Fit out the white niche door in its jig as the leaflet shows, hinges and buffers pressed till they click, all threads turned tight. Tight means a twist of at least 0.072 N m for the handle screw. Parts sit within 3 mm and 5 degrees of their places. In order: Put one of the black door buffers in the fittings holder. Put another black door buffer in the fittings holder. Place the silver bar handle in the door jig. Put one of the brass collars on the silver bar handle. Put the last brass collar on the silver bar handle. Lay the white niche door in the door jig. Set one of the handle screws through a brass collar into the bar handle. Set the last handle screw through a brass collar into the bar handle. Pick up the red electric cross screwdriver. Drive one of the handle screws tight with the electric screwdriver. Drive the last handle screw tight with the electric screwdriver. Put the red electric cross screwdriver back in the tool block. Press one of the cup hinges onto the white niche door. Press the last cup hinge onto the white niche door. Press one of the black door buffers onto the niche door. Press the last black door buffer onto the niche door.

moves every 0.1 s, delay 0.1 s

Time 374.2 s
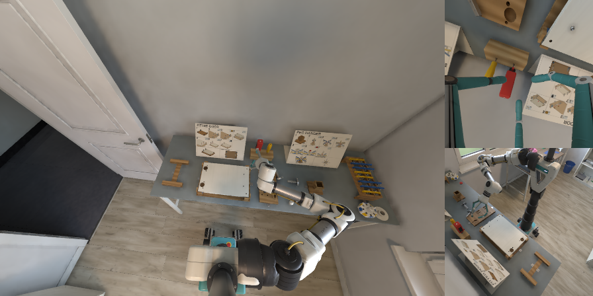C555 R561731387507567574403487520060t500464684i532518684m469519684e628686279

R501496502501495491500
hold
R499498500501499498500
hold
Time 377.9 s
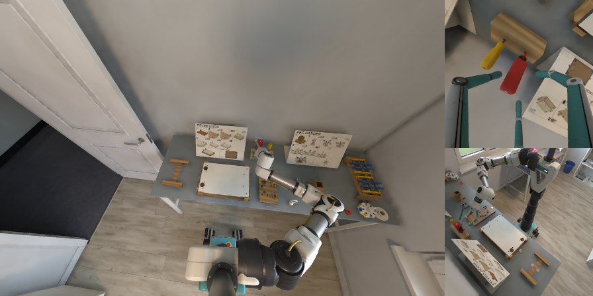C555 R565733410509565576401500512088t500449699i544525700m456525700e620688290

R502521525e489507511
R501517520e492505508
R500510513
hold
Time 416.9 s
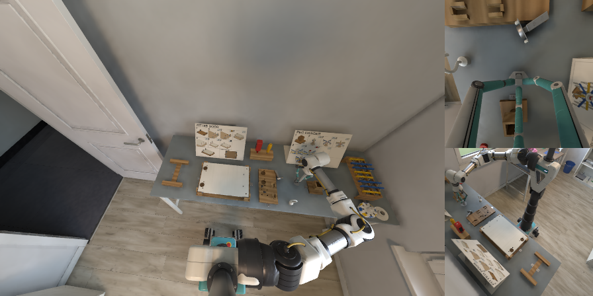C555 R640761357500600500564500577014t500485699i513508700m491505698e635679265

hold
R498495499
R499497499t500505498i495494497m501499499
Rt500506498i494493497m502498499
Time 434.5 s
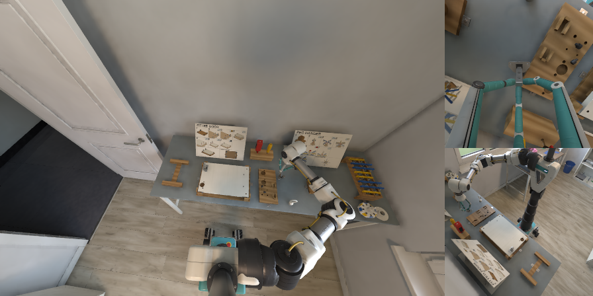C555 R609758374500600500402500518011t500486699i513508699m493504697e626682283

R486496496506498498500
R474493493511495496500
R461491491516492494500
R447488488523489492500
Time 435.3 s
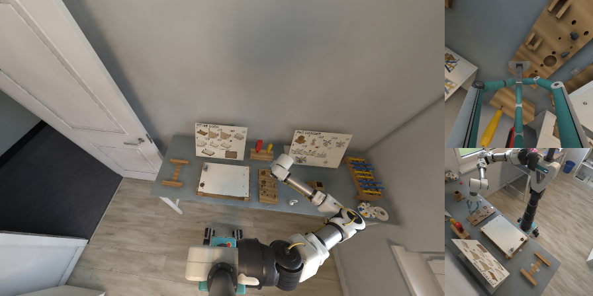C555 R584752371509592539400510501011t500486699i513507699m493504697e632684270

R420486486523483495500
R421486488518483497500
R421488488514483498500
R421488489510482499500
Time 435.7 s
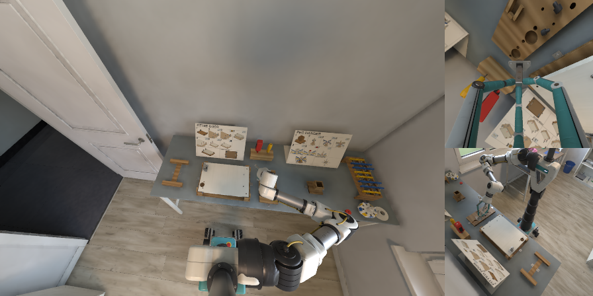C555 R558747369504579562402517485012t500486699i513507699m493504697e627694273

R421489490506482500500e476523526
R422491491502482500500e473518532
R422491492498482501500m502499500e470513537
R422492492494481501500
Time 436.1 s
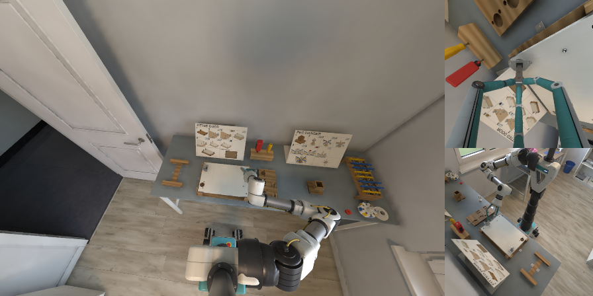C555 R531744366491574566407519467012t500486699i513507699m493504697e617701284

R423493492490480502500
R422494493487480502500
R422494494484480502500
R422496495480479502500
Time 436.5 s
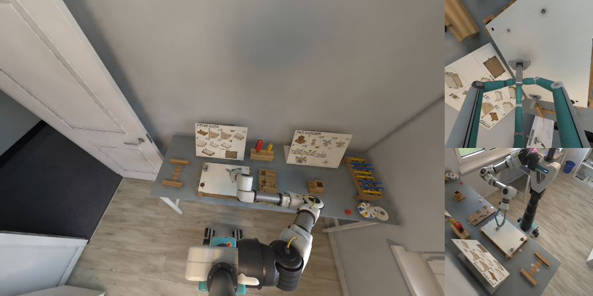C555 R505743363476581554417512446012t500486699i513507699m493504698e604702300

R422497495478478501500
R426498496477479501500
R431498496478481501500
R441500497482485501500
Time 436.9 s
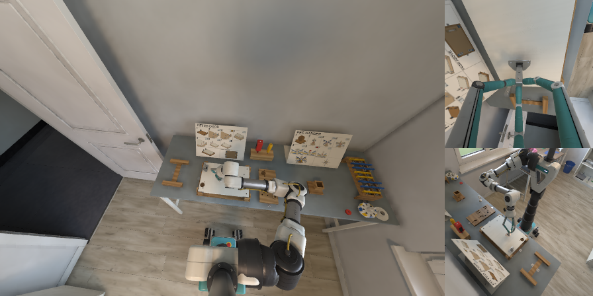C555 R482743361467590529430497428012t500486699i513507699m493504698e590699312

R451503497488489501500
R464505498493493501500
R475506499
R486504500
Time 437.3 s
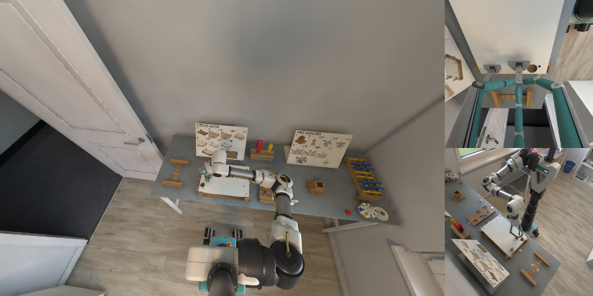C555 R464745358463593507442483420012t500486699i513507699m493504698e574696321

hold
hold
hold
R496500492500501500500
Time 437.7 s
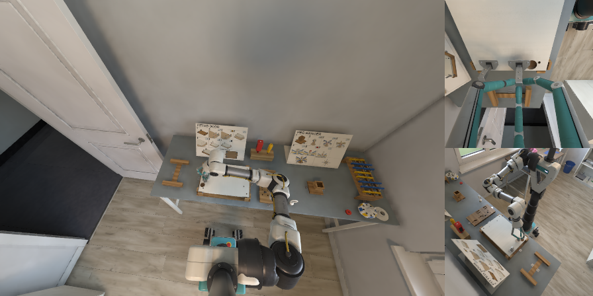C555 R461746359463592507443483420012t500486699i513507699m493504698e572696321

R493501485
R490502478500501501500
R489503475
R490506478500501501500
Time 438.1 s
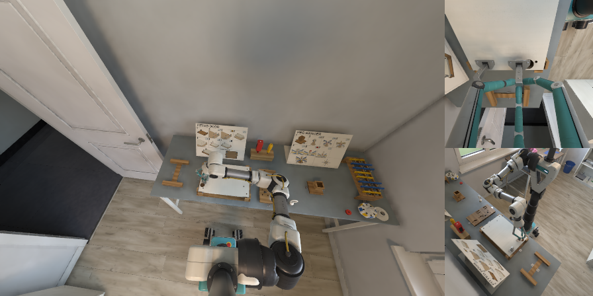C555 R460746355462592507442482420012t500486699i513507699m493504698e572698321

R492508483
R495508491t500507498m503498498
R496506496
R496504498
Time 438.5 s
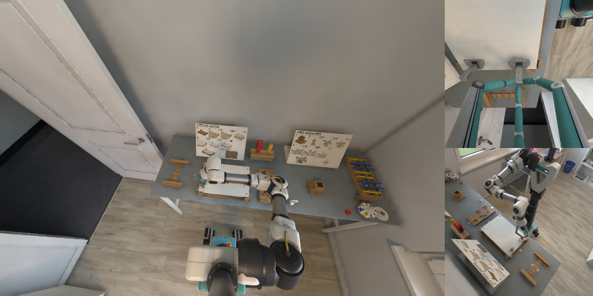C555 R457749350462592507441482421012t500486699i513507699m493503697e571701319

hold
R497501499500500501500
R498501499
R500501499501500503500
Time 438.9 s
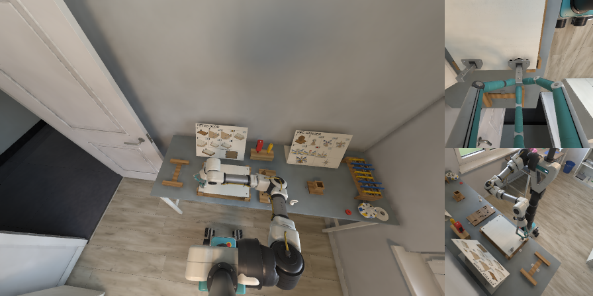C555 R456750349461592507442481421012t500486699i513507699m493503697e571702319

R502501499501500504500
R504500499501500505500
R504500499501500505500
R504501498501500505500
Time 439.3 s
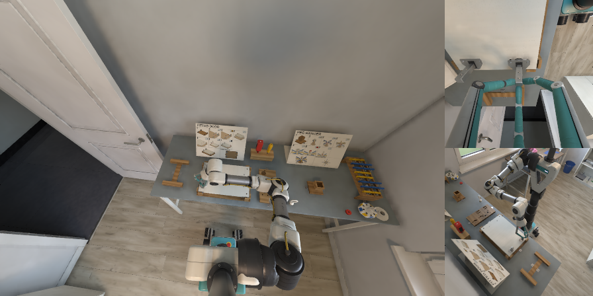C555 R457751349457590508442480421012t500486699i513507699m493503697e575703317

R504502498500500504500
R503503498500500503500
R502504499500500502500
R500504499
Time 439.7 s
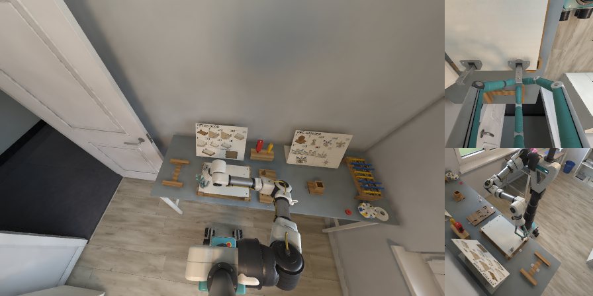C555 R458751349453588508443477421012t500486699i513507699m493503697e578705315

hold
hold
hold
hold
R499501499500500499500t500505498i494493497m502499499
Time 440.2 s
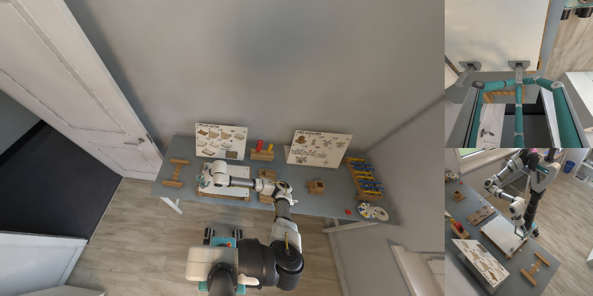C555 R458752349452587508444477421012t500486699i513507699m493503697e578706314

R499502499500500497500t500502500i498498499m501500500
R498502499499500492500t500499500i501500500m499500500
R498502499498499486500t500498500i502500500m499500500
R496503499497499478500t500498500i502500500m498501500
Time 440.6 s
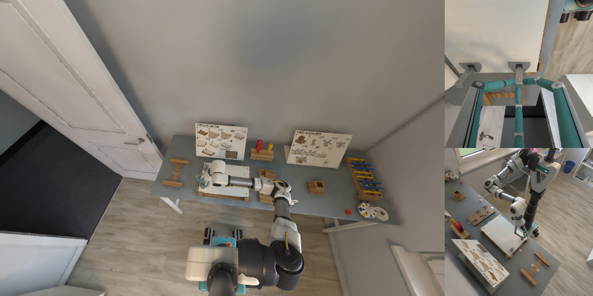C555 R458753349459591507442480421015t500484699i514509699m492504697e574704317

R495503500496499473500i502500500
R495502500496499472500t500499500
R496502500496498474500
R497507499497499480500i499499500
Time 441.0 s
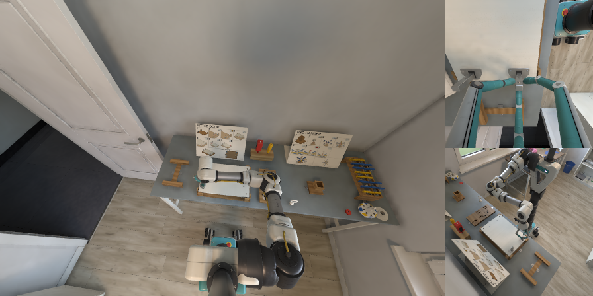C555 R460755349487599502440494421018t500483699i516509699m490505698e557695325

R499513499498499486500
R500522499
R500527499m502499499
R500526498500500499500
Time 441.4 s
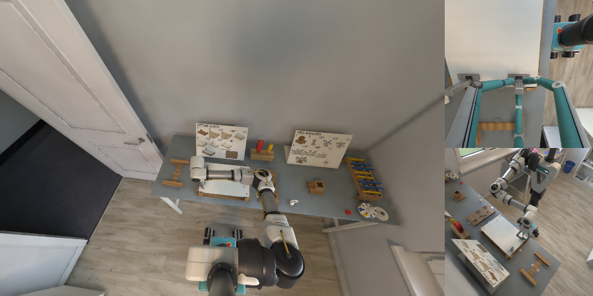C555 R461761349499600500440500420019t500483699i515508699m488506698e550694326

R500521499m504498499
R501516499m505497499
R502517499m505497500
R501513500m507496498
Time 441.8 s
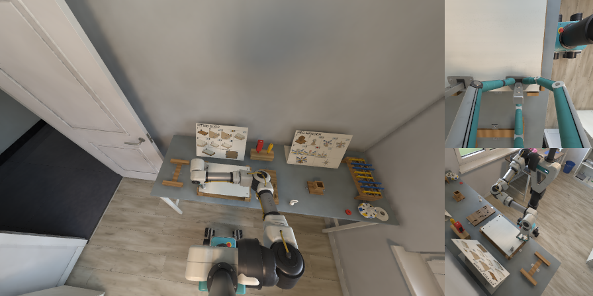C555 R460766349499600500440500420020t500483699i515508698m487507698e550696326

R501516499m508495498
R501516499m502499500
Rt500507499i491495498m509495498
Rt500515495i481489493m519489493
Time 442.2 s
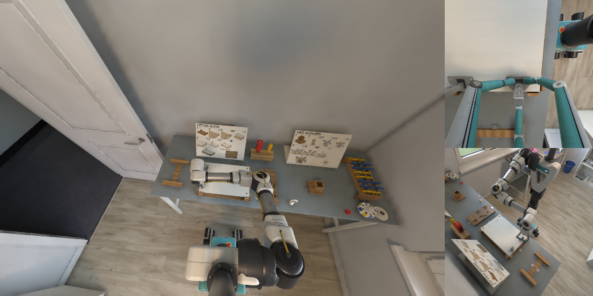C555 R460767350499600501440500420020t500484698i515509698m487508698e549697327

Rt500524491i470482487m530483486
Rt500520493i474485489m528483488
Rt500517494i477487491m524485490
R502511498t500508497i488494496m512492496
R502506498t500499500i500500501m500500501
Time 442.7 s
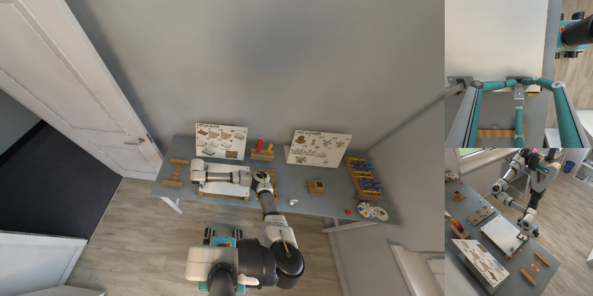C555 R460767350499600501440500420013t500488696i511506696m489507696e548697326

R502501498i501501500m499501500
R502495498t500498501i502501501m498501501
R501484498t500499500
R500471499i501500500
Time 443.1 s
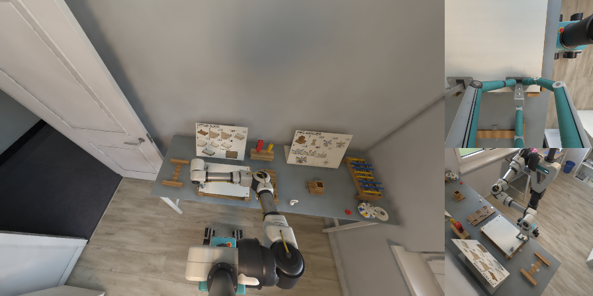C555 R461766349500600500440500420019t500485697i513507697m485509698e550696325

R499456499m503499499
R499447499
R505451498503503502500t500498502i498500501m502498500
R516465496507508506500t500507498i487493496m514491495
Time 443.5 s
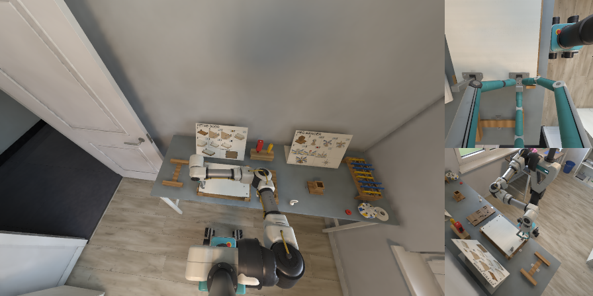C555 R461751349499600501439500421018t500485697i513507697m487509697e551690328

R531483494512514511500t500517494i476486490m524485490
R543497493517520515500t500494502i507504503m493504503
R551505491520524519500
R556509489522527521500
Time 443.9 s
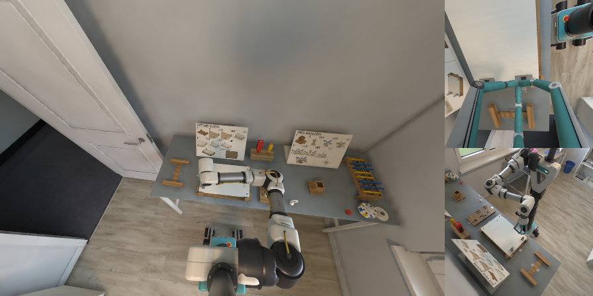C555 R473747349486597520424503435017t500483698i512506698m488507698e572695322

R560510488522530522500
R564510488521532522500
R567511488518534521500i501501500
R570511489515534520500
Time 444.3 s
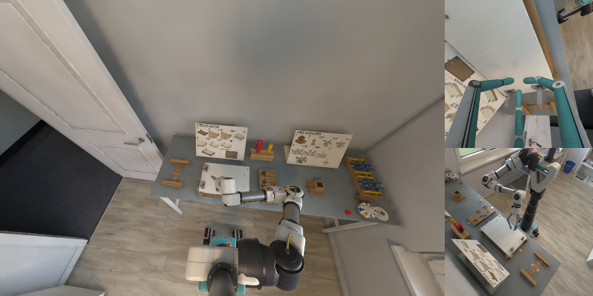C555 R492750347476584549406493466025t500481699i516509699m484510699e598708301

R571511491511535518500
R571511492507535516500
R571510493502535514500e544493439
R571510495496535513500
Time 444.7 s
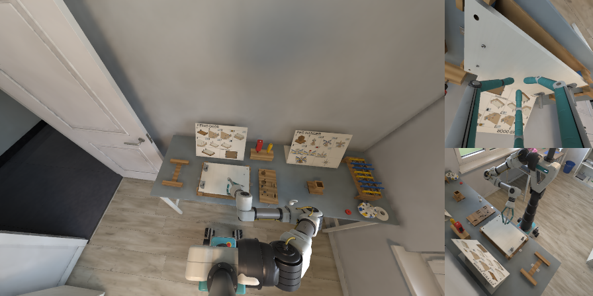C555 R517754346483574565403475503026t500481699i517510699m484510699e615712276

R562507497493531510500e526493457
R547505498492524507500e506516454
R534504498492518505500e491534453
R527503497493514504500e486533459
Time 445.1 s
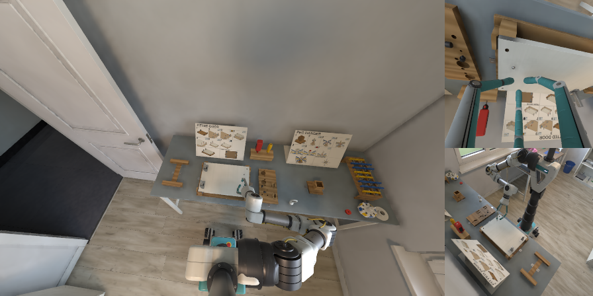C555 R534756345493578562411467532026t500481699i517510699m484510699e620712266

R525503498494513503500e491521471
R524502498494513503500e499506483
R532503500489517504500e506495494
R544504501482523506500
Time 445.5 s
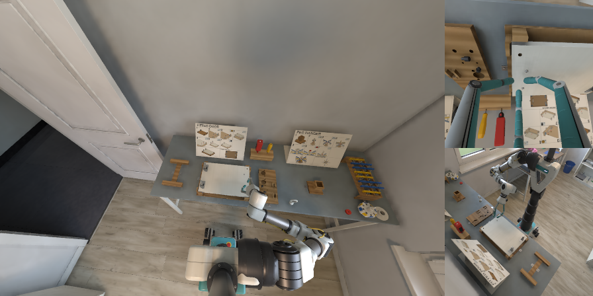C555 R545758344500584555420467550026t500481699i517510699m484510699e617720255

R554505502475528507500
R556505502471529508500
R552504501471527508500e512478518
R546503501473524508500e513475518
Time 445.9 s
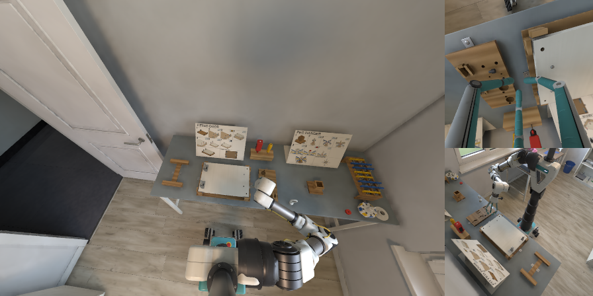C555 R564761343505596527444481580026t500481699i517510699m484510699e620715260

R538502500477520507500e515472517
R530503500481517505500e515472514
R521505500487512504500e512476509
R512509499492507502500e509483504
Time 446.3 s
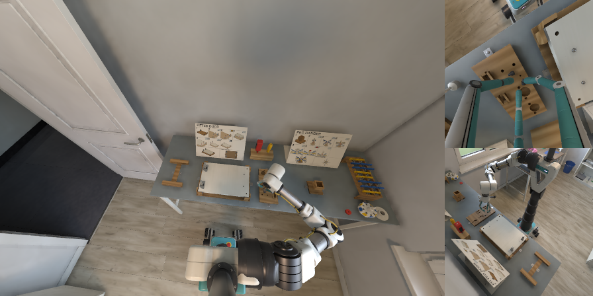C555 R575763342501600503463498593026t500481699i517510699m484510699e624706265

R505509499e506490500
hold
hold
hold
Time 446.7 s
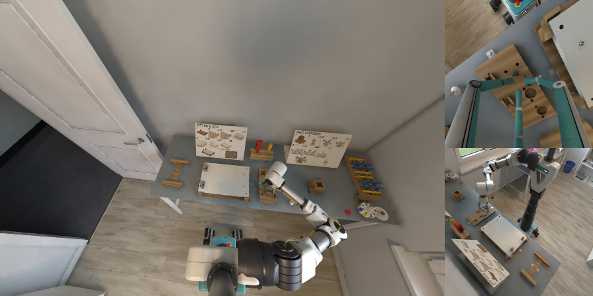C555 R576766342500600500465500594026t500481699i517510699m484510699e625704265

hold
R496505495
R493512491
R490520487
R490524488501500500500
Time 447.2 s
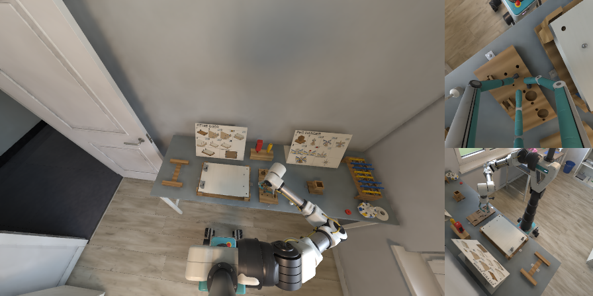C555 R575769340500600499465501594026t500481699i517510699m484510699e625705264

R493521491
R496516495
hold
hold
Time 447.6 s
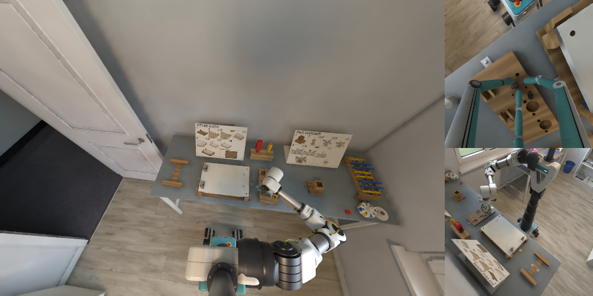C555 R573776338500600500465500594026t500481699i517510699m484510699e624707262

hold
hold
Rt500504500i496498500m504498500
hold
Rt500504500i496498500m504498500
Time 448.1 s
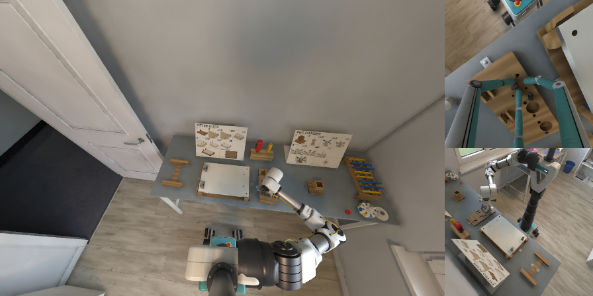C555 R573776338500600500465500594019t500484699i514508699m486508699e624707262

Rt500504500i496497500m504498500
Rt500504500i496497500m504498500
Rt500499500i496498500m500499500
Rt500501499i498499499m502497499
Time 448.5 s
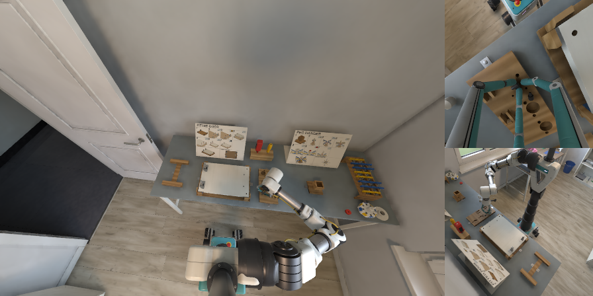C555 R573776338500600500465500594013t500486699i509505699m489508700e624707262

Rt500504499i496498498m505496498
Rt500505499
Ri498499499
Rm504495498
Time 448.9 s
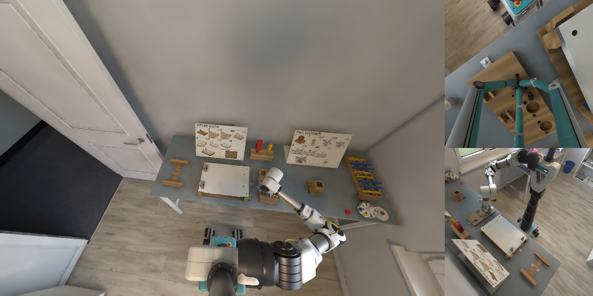C555 R573776338500600500465500594009t500487699i506503698m490508699e624707262

hold
hold
R498491500
R498483502500500501500
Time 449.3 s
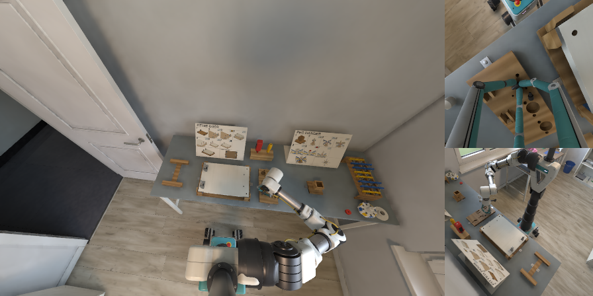C555 R573775338500600500465500594008t500487699i506503697m490507699e624707262

R495475508502501506500
R491473515504502511500
R485478525506504518500
R479484534508505524500
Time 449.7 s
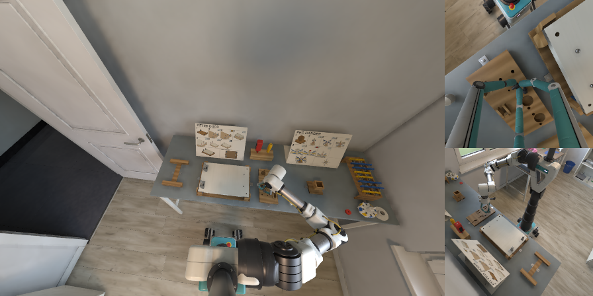C555 R570768343490599504468493594008t500487699i506503697m490507699e625705262

R474488544510507531500m503494498
R471489551512507537500
R469489555513508540500
R469490556512508540500
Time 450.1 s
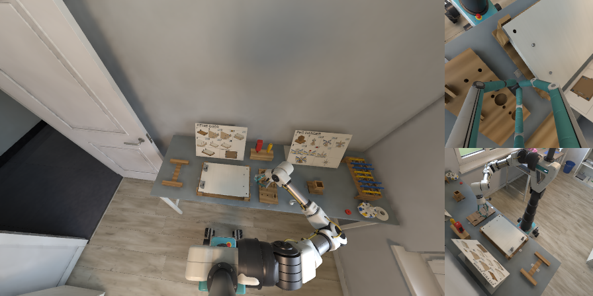C555 R560764357459590515479475595009t500487699i506503697m490507699e625707261

R470491553511507538500
R473493547509506534500
R477496538507505528500
R482499529506504521500
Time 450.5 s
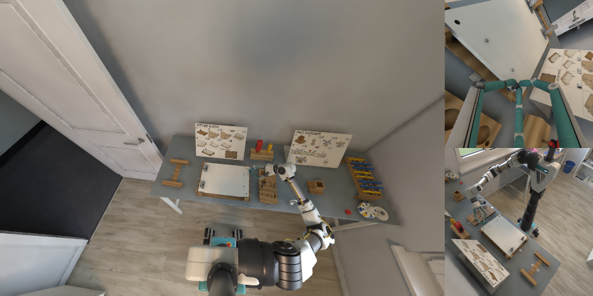C555 R548760377425559529503459591009t500487699i506503697m490507699e615718264

R487504519504502514500
R492509510
R496508503
hold
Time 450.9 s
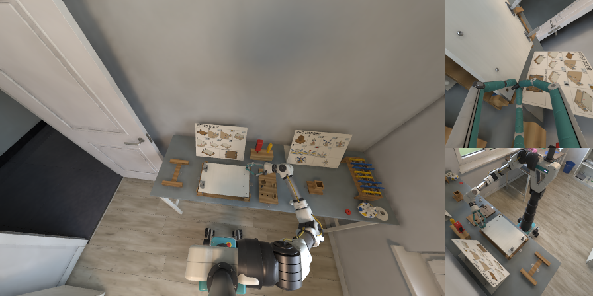C555 R544761382419549532510457590009t500487699i506503697m490507699e610723266

hold
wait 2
R498502499
R498504498
R498506498m502495499
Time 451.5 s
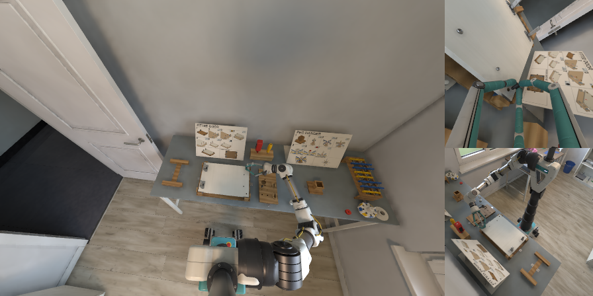C555 R544762382419549532510457590009t500487699i506503697m490507699e609723266

R499505499
R500504499
R500503500
R500502499
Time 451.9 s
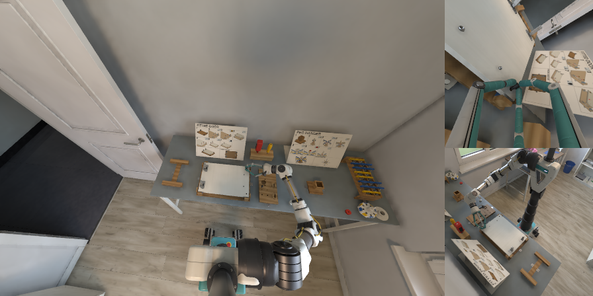C555 R544764382419549532510457590009t500487699i506503697m489507699e609724266

R500502499
R500501499
R501501498
R502500498
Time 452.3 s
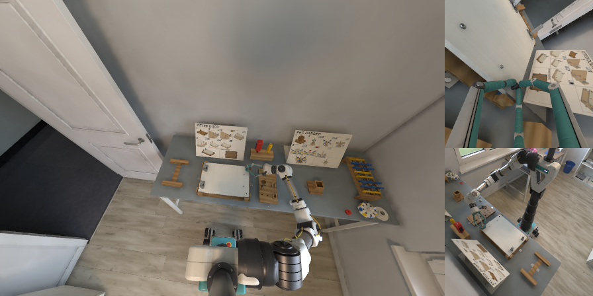C555 R545765382419549532510457590009t500487699i506503697m489507699e609724266

R503500498
R502501498
R501501499
R500500499
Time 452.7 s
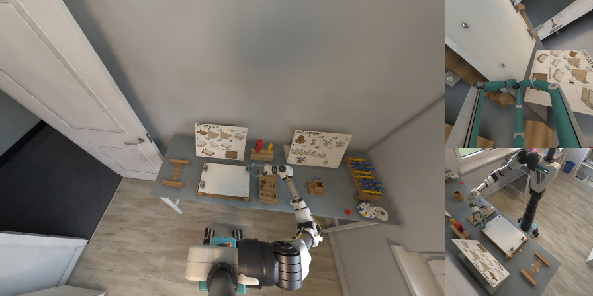C555 R546766382419549532510457590009t500487699i506503697m489507699e609724266

hold
hold
Rt500502499m501497499
R500498499t500499500m500499500
R499497499i501501500m499500500
